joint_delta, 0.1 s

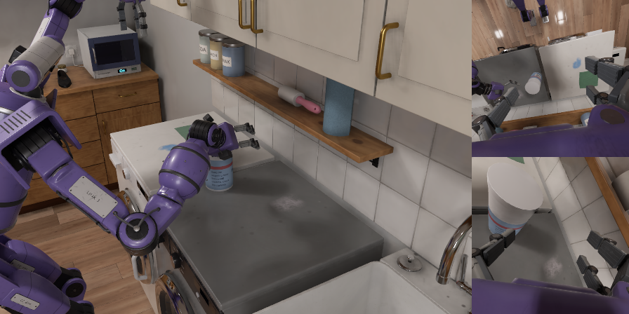R joints 51 59 1 111 -112 66 -33, 687 -210 210, 68 48 -55, 73 -52 45, 127. L joints 167 62 -93 79 -46 115 -122, 480 91 557, 0 0 -100, 0 100 0, 128. Torso joints 420. Camera 61 -1403 880, 41 79 -47, 88 -47 -2

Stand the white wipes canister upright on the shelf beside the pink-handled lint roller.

R432458533523526454515500
